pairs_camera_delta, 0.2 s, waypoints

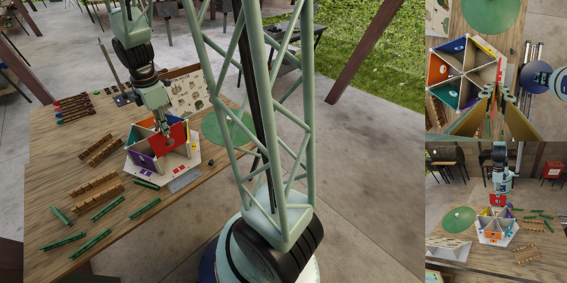R -215 -52 738, 4 64 77, 60 60 -53, 4. Base. Camera 848, 0 -67 -74

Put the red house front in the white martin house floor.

position x=-1 y=+4 z=+3 rotation rx=+0.1 ry=-0.3 rz=+0.2 grip=-4 | base forward=+0 left=+0 turn_left=+0.0
